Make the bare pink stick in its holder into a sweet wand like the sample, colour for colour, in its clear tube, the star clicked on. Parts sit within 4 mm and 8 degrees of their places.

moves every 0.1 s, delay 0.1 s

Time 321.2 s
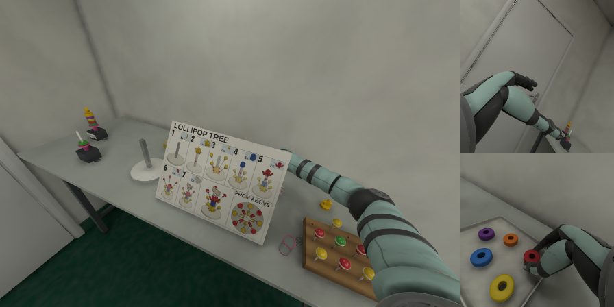C535 R536621399445583505508500600013t513521604i512557605m505537555e596574311 L376550212508500600591541493081t513510603i518411604m503411605e446600133 E476524

R500471500
R498460501
R498452503
R498447503m500501499
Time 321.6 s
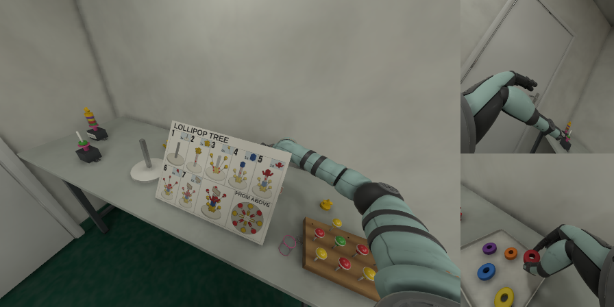C535 R536607400445583505508500600013t513521604i512557605m505537554e597569311 L376550212508500600591541493081t513510603i518411604m503411605e446600133 E476524

R496445503
R494444502
R491444501500501501500
R487445500
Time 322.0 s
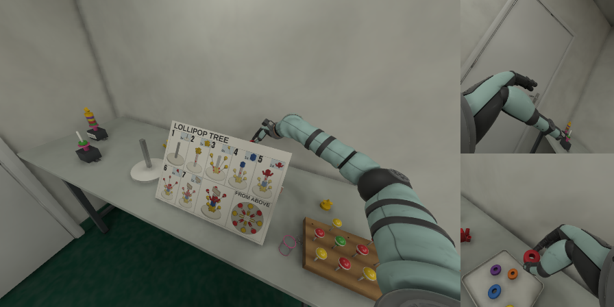C535 R533583401445583505508500600014t513521604i512557605m505538553e596559314 L376550212508500600591541493081t513510603i518411604m503411605e446600133 E476524

R483446500500502500500
R480447500
R478448499500502500500
R476449498501502500500
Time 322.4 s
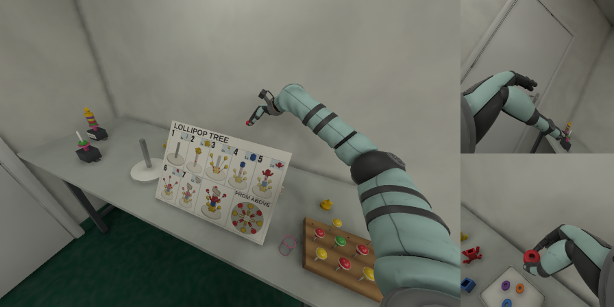C535 R526560402445583506511500599014t513521604i512557605m505538553e589550318 L376550212508500600591541493081t513510603i518411604m503411605e446600133 E476524

R475451497501502500500e473475508
R475453497500503500500
R479459497
R484470498501502500500
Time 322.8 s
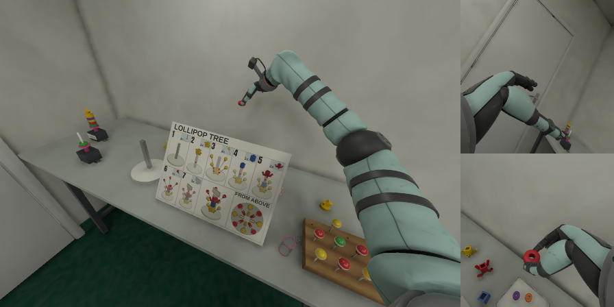C535 R515540401445583508514500599014t513521604i512557605m505538553e577540321 L376551212508500600591541493081t513510603i518411604m503411605e446601134 E476524

R491481499
R497491499
hold
hold
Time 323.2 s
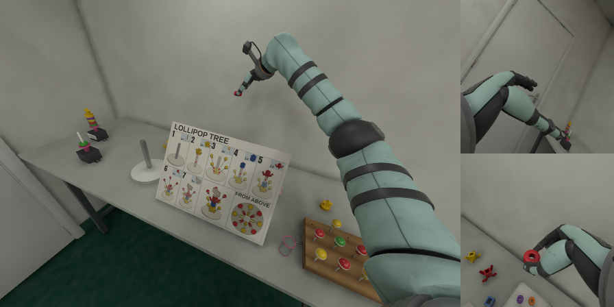C535 R511534401445583509516499599014t513521604i512557605m505538553e571535322 L376551212508500600591541493081t513510603i518411604m503411605e446601134 E476524

hold
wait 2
R502499499
hold
hold
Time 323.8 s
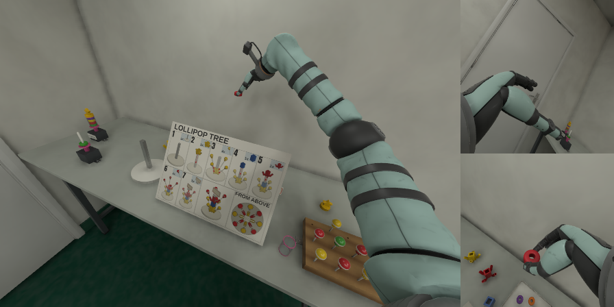C535 R512534401445583509516499599014t513521604i512557605m505538553e571535322 L376551212508500600591541493081t513510603i518411604m503411605e446601134 E476524

hold
B502502502
B507508507
R498499499 B514517513
B522526520
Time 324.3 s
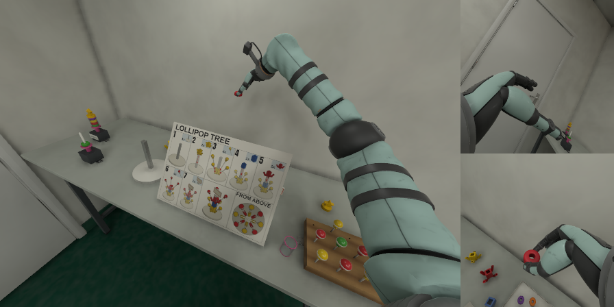C535 R511534401445583509516499599014t513521604i512557605m505538553e570535322 L376550212508500600591541493081t513510603i518411604m503411605e444601134 E476524

B529535527
B533541532
B536546536
B539549539
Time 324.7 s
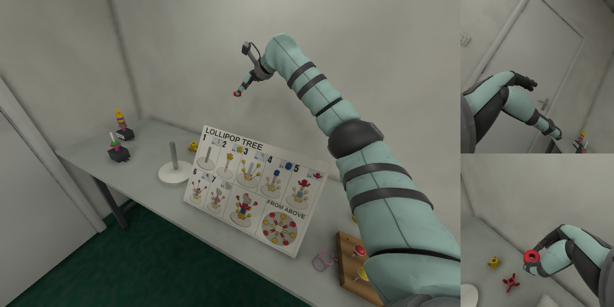C535 R511534401445583509516500599014t513521604i512557605m505538553e570535322 L376551212508500600591541493081t513510603i518411604m503411605e445601134 E476524

B541550539
B540549538
B537547537
B534543534
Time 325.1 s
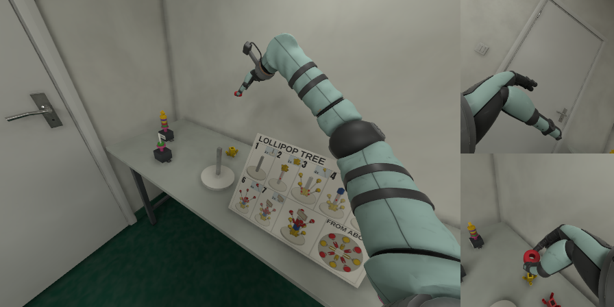C535 R512534401445583509516499599014t513521604i512557605m505538553e572535322 L376551212508500600591541493081t513510603i518411604m503411605e446601133 E476524

B530536529
B524529523
B517521517
B510512510
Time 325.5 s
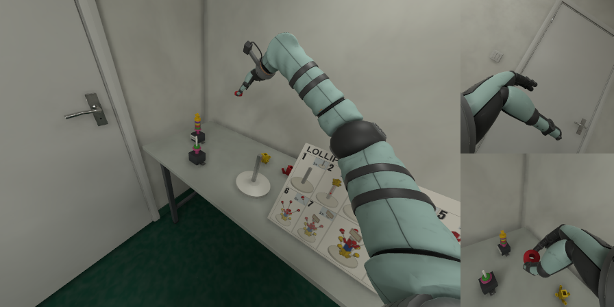C535 R512534401445583509516499599014t513521604i512557605m505538553e574535321 L377551212508500600591540493081t513510603i518411604m503411605e448601134 E476524

hold
hold
hold
hold
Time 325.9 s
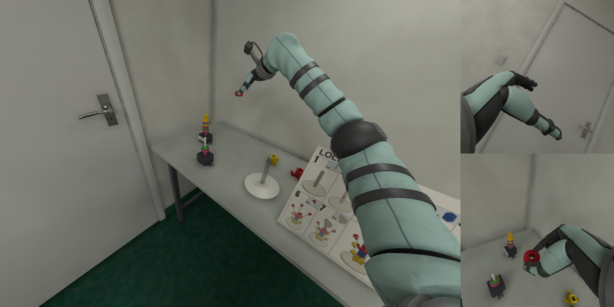C535 R512534401445583509516499599014t513521604i512557605m505538553e572535322 L377551212508500600591541493081t513510603i518411604m503411605e447601134 E476524

hold
hold
hold
hold
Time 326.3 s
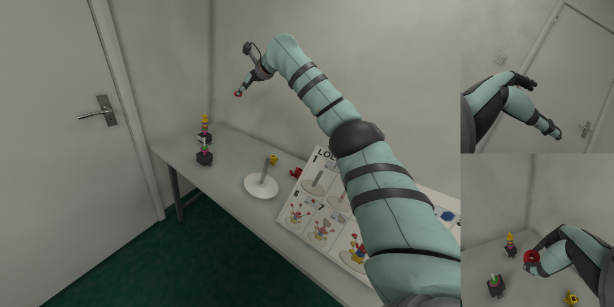C535 R511534401445583509516499599014t513521604i512557605m505538553e572535322 L376551212508500600591541493081t513510603i518411604m503411605e446601134 E476524

hold
hold
R495508500500501500500
R489520500500503500500
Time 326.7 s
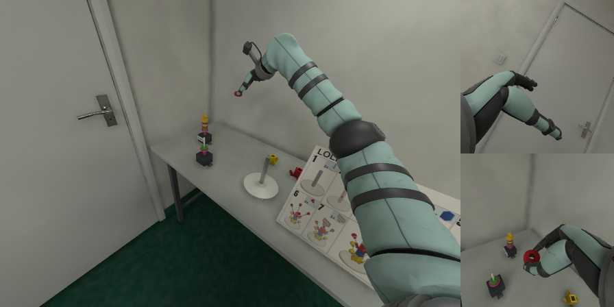C535 R511534401445583509516499599014t513521604i512557605m505538553e571535322 L376551212508500600591541493081t513510603i518411604m503411605e446601134 E476524

R484531501500505500500
R480540502500506500500
R477544502500506500500
R476545501500507500500
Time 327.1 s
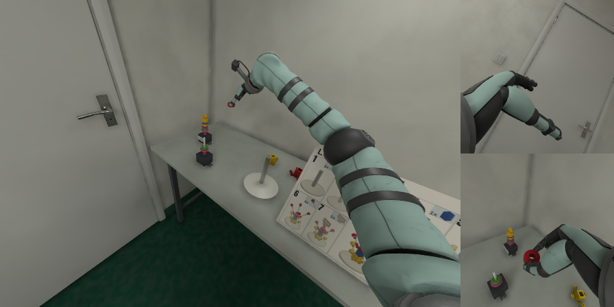C535 R505548402446583513522500597014t513521604i512557605m505538553e570541323 L376551212508500600591541493081t513510603i518411604m503411605e446601134 E476524

R476545501501507500500
R477545502501507500500
R478544502500506500500
R479541502500506501500
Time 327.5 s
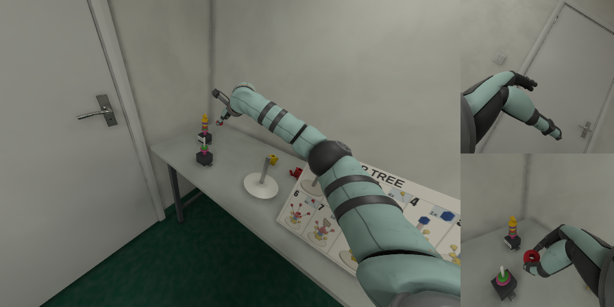C535 R494569403448583519532499595014t513521604i512557605m505538553e564551325 L376551212508500600591541493081t513510603i518411604m503411605e446601134 E476524

R484532501500505500500
R489521500500503500500
R495510499
R500502499501501500500
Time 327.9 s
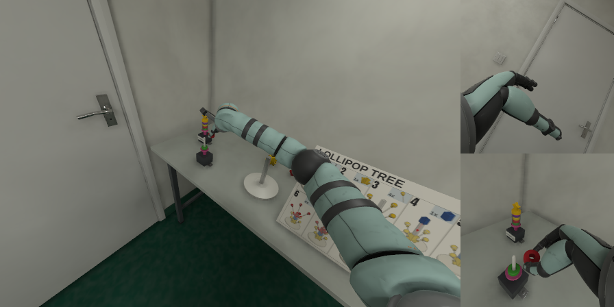C535 R486584404449583522539500592014t513521604i512557605m505538553e557557325 L376551212508500600591541493081t513510603i518411604m503411605e446601134 E476524

hold
hold
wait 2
R501497499
hold
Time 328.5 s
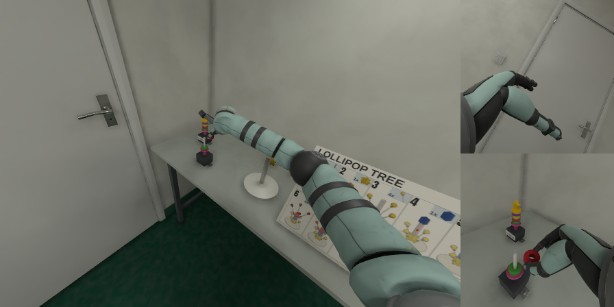C535 R486585404449583523540499592014t513521604i512557605m505538553e556558325 L376551212508500600591541493081t513510603i518411604m503411605e446601134 E476524

hold
hold
R492498504
R484498507
R483500507500500500500
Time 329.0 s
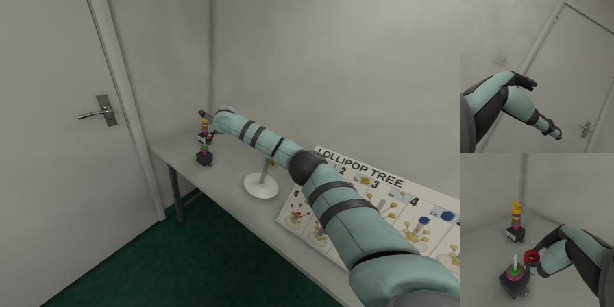C535 R484584405449583523540499592014t513521604i512557605m505538553e554558325 L376551212508500600591541493081t513510603i518411604m503411605e446601134 E476524

R486502507t499512497i502488497
R492505504
R498507500
R502512499
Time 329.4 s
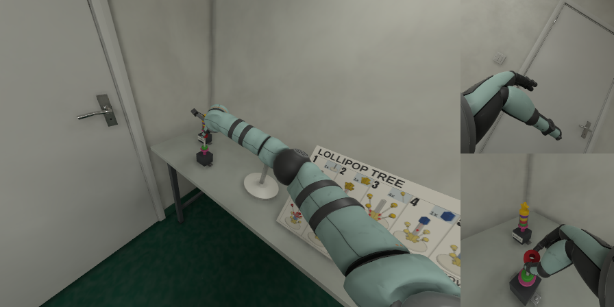C535 R478586408449583523540499592014t512521604i512557605m505538553e545557324 L376551212508500600591541493081t513510603i518411604m503411605e447601134 E476524

R502515499e499505499
R501519499t502512497e499506499
R501521499
R501517499
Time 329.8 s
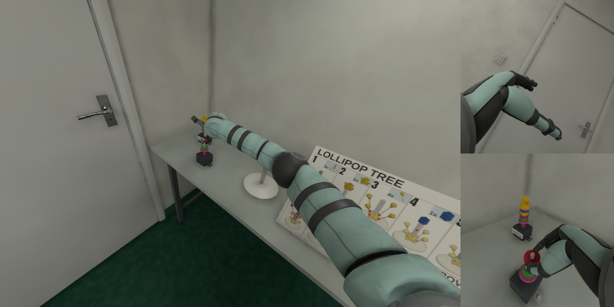C535 R478593408449583523540499592014t511521604i513557605m505538553e545560324 L376551212508500600591541493081t513510603i518411604m503411605e446601134 E476524

R501510499
hold
R502500499
hold
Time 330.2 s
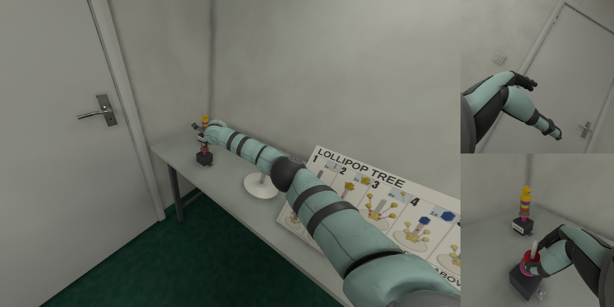C535 R478599408449583523540499592014t512521604i513557605m505538553e544563323 L376551212508500600591541493081t513510603i518411604m503411605e446601134 E476524

hold
Rt501509498i501491498
Rt500503500i500497500
Rt500499500i500501500
Rt500499500i500501500
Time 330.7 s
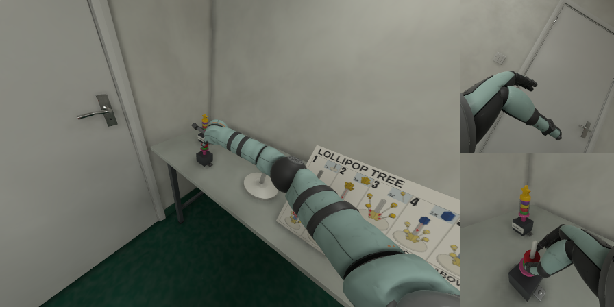C535 R478599408449583523540499592014t512521604i512558605m505538553e544563323 L376551212508500600591541493081t513510603i518411604m503411605e446601134 E476524

Rt500498500i500502500
Rt500498500i500502500
Rt500494500i500506500m500500501
Rt500493500i500507500m500499505
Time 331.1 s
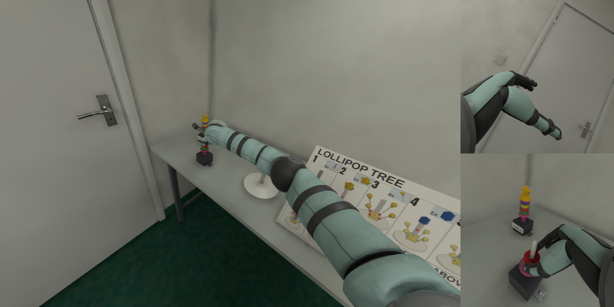C535 R478599408449583523540499592018t512518604i512560606m505538553e544563323 L376551212508500600591541493081t513510603i518411604m503411605e446601134 E476524

Rm500500505
Rt501497500m500500505
Rm500500505
hold
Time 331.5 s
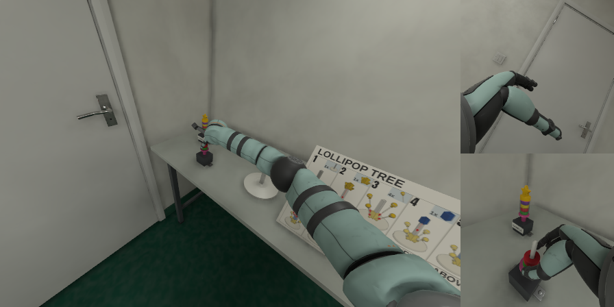C535 R478599408449583523540499592027t512512604i512566605m505537558e544563323 L376551212508500600591541493081t513510603i518411604m503411605e446601134 E476524

Rm500500503
hold
R503497498
R509491495
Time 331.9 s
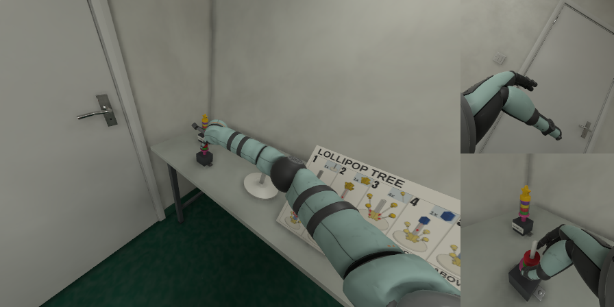C535 R478599408449583523540499592027t513512604i512567605m505537562e544563323 L376551212508500600591541493081t513510603i518411604m503411605e446601134 E476524

R517484492
R522476490500498500500
R524469489500495500500
R526461490499491500500
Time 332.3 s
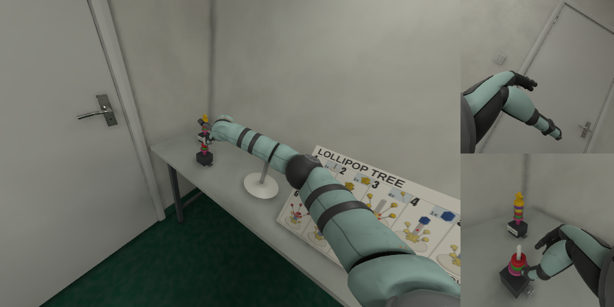C535 R486591405449583522538499593027t513512604i512567605m505537562e554561325 L376551212508500600591541493081t513510603i518411604m503411605e446601134 E476524

R528455490499487500500
R532455489500486500500
R536458488500487500500e537480493
R539459487499487500500
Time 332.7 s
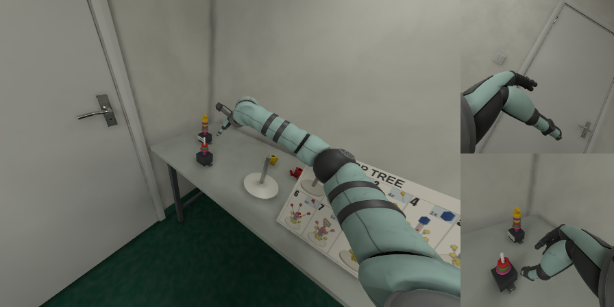C535 R498573401446583513521499598027t513512604i512567605m505537562e570554324 L376551212508500600591541493081t513510603i518411604m503411605e446601134 E476524

R540460486499487500500
R540461486500486500500
R539461486500486500500
R539461486499486500500
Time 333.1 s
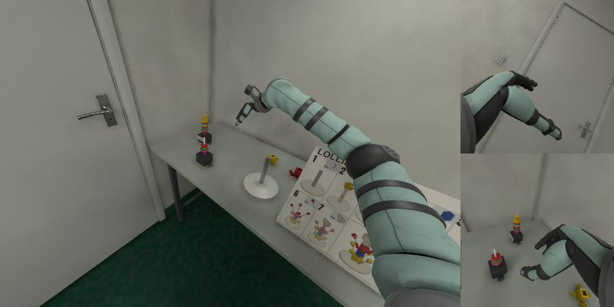C535 R515557395445583502501499600027t513512604i512567605m505537562e585547319 L376551212508500600591541493081t513510603i518411604m503411605e446601134 E476524

R539461486499486500500
R539461486500486500500
R539461486500487500500
R538463487500488500500
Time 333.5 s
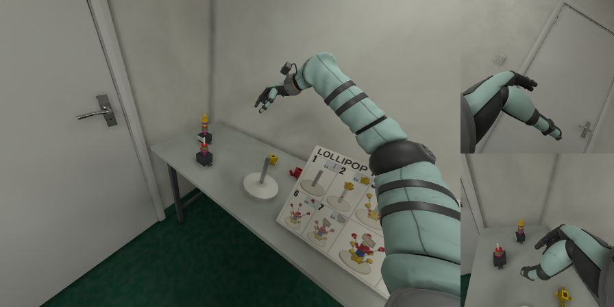C535 R532541389446584490481499598027t513512604i512567605m505537562e593541315 L376551212508500600591541493081t513510603i518411604m503411605e446601134 E476524

R534466487500488500500
R527473489499490500500
R519480493499493500500
R509489496
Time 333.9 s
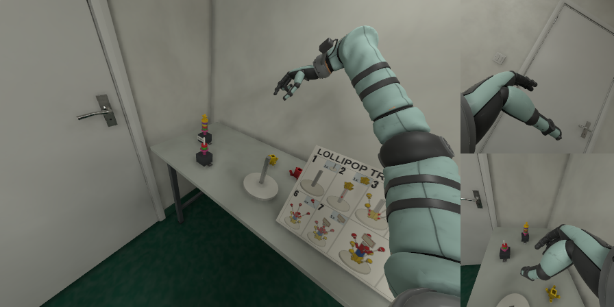C535 R546528384448583481465500594027t513512604i512567605m505537562e594535313 L376551212508500600591541493081t513510603i518411604m503411605e446601134 E476524

hold
hold
hold
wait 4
B498498499
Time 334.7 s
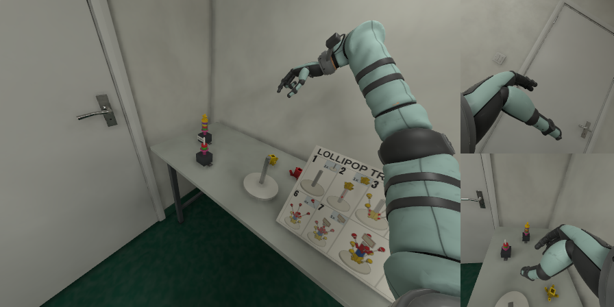C535 R547526384448583480464500593027t513512604i512567605m505537562e593533313 L376551212508500600591541493081t513510603i518411604m503411605e446601134 E476524

B493491494
B485482488
B477472483
R509499497 B470464478
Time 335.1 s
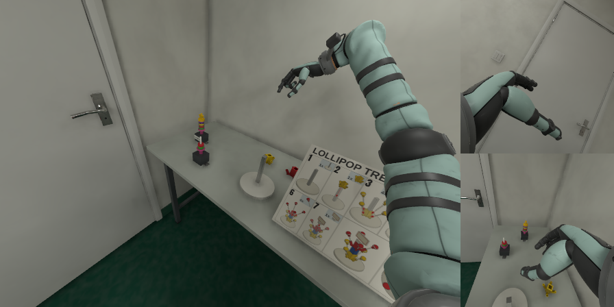C535 R548526383449584480464500593027t513512604i512567605m505537562e596533312 L377552212508500600591540493081t513510603i518411604m503411605e448601133 E476524

B465458474
B461455472
B459453471
B459453470
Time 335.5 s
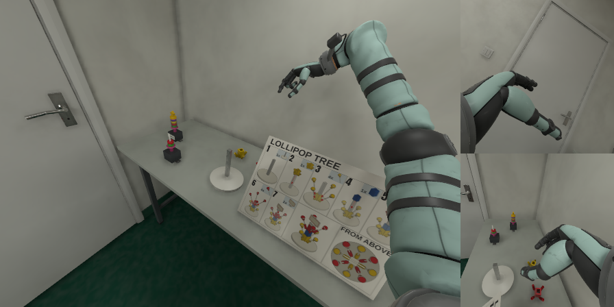C535 R548526383448583480464500593027t513512604i512567605m505537562e593533312 L376551212508500600591541493081t513510603i518411604m503411605e446601134 E476524

B461455471
B465458474
B470464477
B476472482
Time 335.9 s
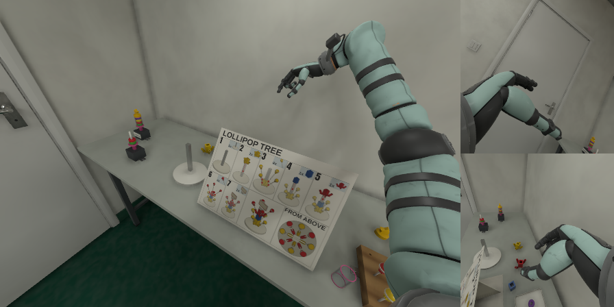C535 R547526384448583480464500593027t513512604i512567605m505537562e592533313 L376551212508500600591541493081t513510603i518411604m503411605e445601134 E476524

B484481488
B492490494
hold
hold
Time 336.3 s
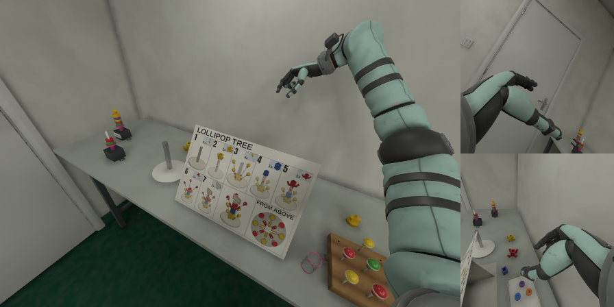C535 R547526384448583480464500593027t513512604i512567605m505537562e591533314 L375551212508500600591541493081t513510603i518411604m503411605e444601135 E476524

hold
hold
R504498497501500500500
R502498498
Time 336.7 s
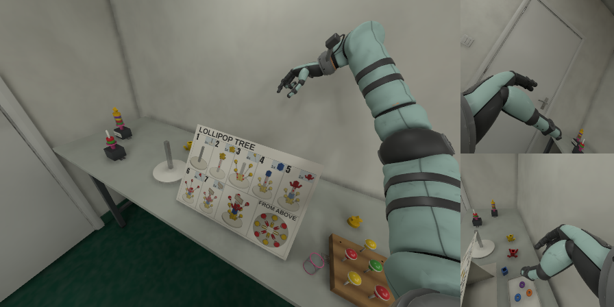C535 R548526383448583480464500593027t513512604i512567605m505537562e594533313 L376551212508500600591541493081t513510603i518411604m503411605e446601134 E476524

hold
hold
hold
R501500499
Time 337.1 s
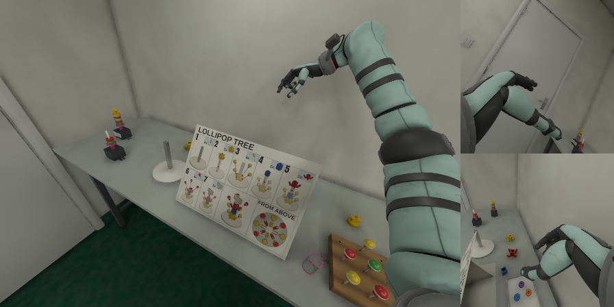C535 R547527384449583480464500593027t513512604i512567605m505537562e593533313 L376551212508500600591541493081t513510603i518411604m503411605e446601134 E476524

R502509499
R503521501
R506535503
R507545504
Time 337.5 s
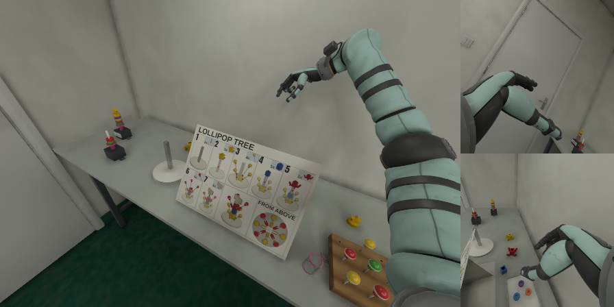C535 R548532384449584480464499593027t513512604i512567605m505537562e596536312 L376551212508500600591541493081t513510603i518411604m503411605e446601134 E476524

R508550504
R507551504
R507551503
R508551502
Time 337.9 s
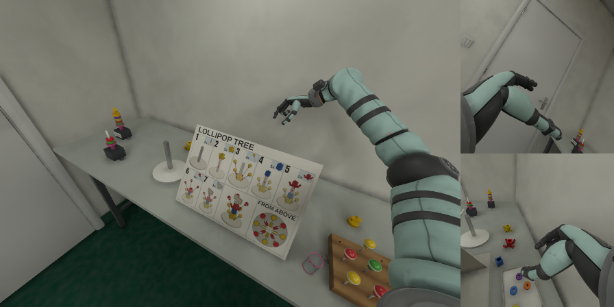C535 R551553386449583480464499593027t513512604i512567605m505537562e603546309 L376551212508500600591541493081t513510603i518411604m503411605e446601134 E476524

R508551500
R508551497
R508548495
R508545493
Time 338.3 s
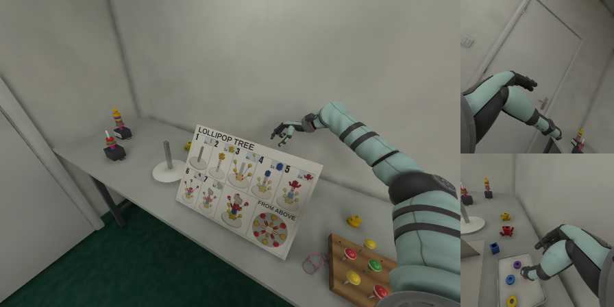C535 R555577387448583480464499593027t513512604i512567605m505537562e608555306 L376551212508500600591541493081t513510603i518411604m503411605e446601134 E476524

R508543490e509514490
R508541488e509512490
R508539487
R507537486
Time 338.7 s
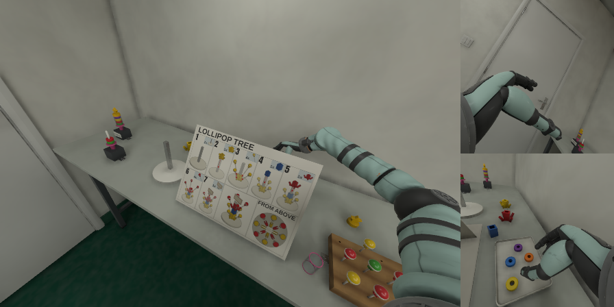C535 R558597384448583481464499593027t513512604i512567605m505537562e612562301 L376551212508500600591541493081t513510603i518411604m503411605e446601134 E476524

R506529487
R504521489
R502510494
hold
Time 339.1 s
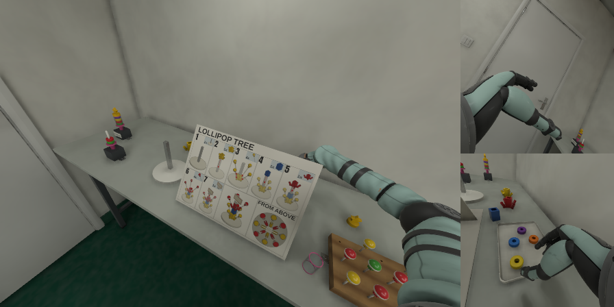C535 R561611379448583481464499593027t513512604i512567605m505537562e615567297 L376551212508500600591541493081t513510603i518411604m503411605e446601134 E476524

R500499499
hold
R499499499
R493504498
